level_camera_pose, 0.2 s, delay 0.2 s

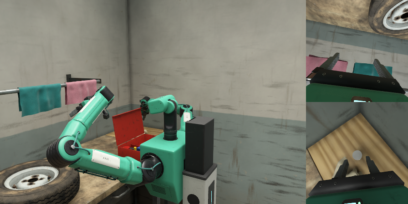R -124 534 2111, -26 87 41, 84 0 54, 56. L -391 271 1252, -73 50 46, -53 0 -85, 110. Base. Camera 656, 0 17 98, 100 2 0
R469633778474587541584500554056 L402568563427550546447500415110 B500500500

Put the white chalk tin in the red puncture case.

R468636778474587542584500554056 L402568563427550546447501415110
